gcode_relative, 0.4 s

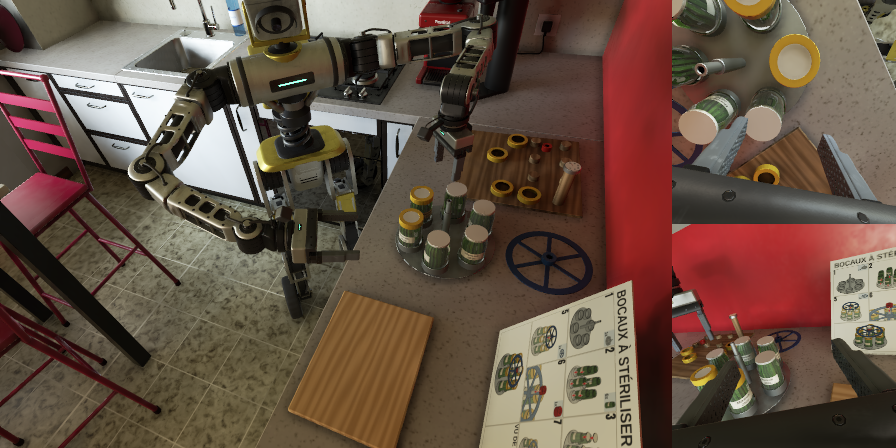R 573 10 1109, 27 96 -10, 96 -27 0, 95. L 398 312 1062, 0 0 -100, -100 -6 0, 74. Base. Camera 1106 -112 1725, -68 12 -73, 27 96 -10

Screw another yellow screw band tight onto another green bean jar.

T2 G91 G1 X-43.7 Y73.9 Z-29.9 A-0.2 B-0.1 C26.1 S73.5
